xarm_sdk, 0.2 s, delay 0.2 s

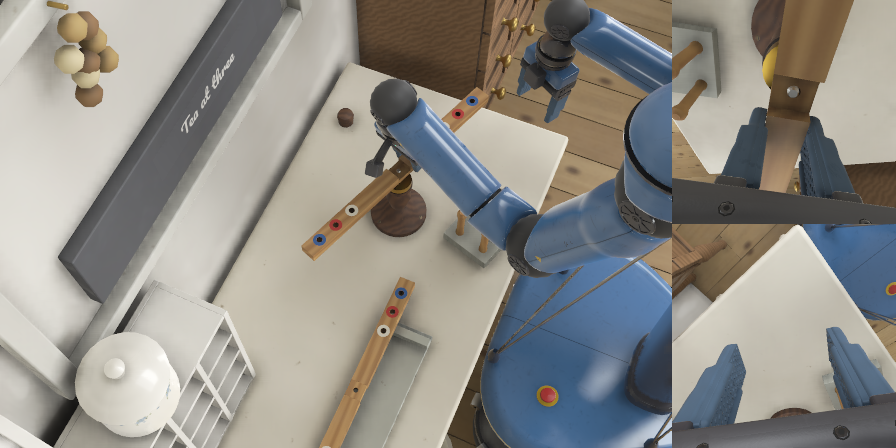R 306 -204 817, 5 9 -99, -87 50 0, 68. L 474 11 833, -7 -18 -98, 94 -34 -1, 29. Base. Camera 157 808 2239, 24 -39 -89, -90 -42 -6
right.set_servo_cartesian([306.2, -204.0, 817.3, 180.0, 5.7, -119.7])
right.set_gripper_position(615)
left.set_servo_cartesian([474.2, 11.4, 832.6, -179.6, 11.4, 70.0])
left.set_gripper_position(265)
base.move(0.0, 0.0, 0.0)

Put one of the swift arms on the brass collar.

right.set_servo_cartesian([306.2, -204.0, 817.2, 180.0, 5.7, -119.7])
left.set_servo_cartesian([474.2, 11.5, 829.0, -180.0, 11.4, 69.8])
left.set_gripper_position(171)
